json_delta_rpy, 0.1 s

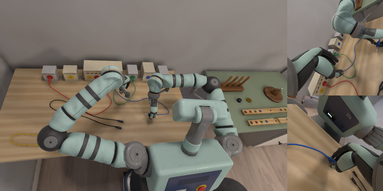R 394 79 853, 0 0 -100, -99 14 0, 10, tips 13 30 103, 18 52 104, 3 53 105. L 465 244 1001, 0 0 -100, -81 58 0, 26, tips 13 -20 104, 18 -59 105, 3 -59 105. Base. Camera 2 339 1653, 53 -24 -81, -15 -97 19

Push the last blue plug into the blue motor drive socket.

{"right": {"position": {"x": 12.1, "y": -2.2, "z": 6.0}, "rotation": {"roll": 0.0, "pitch": -0.1, "yaw": -6.1}, "grip": 0.00}, "left": {"grip": 0.33}}
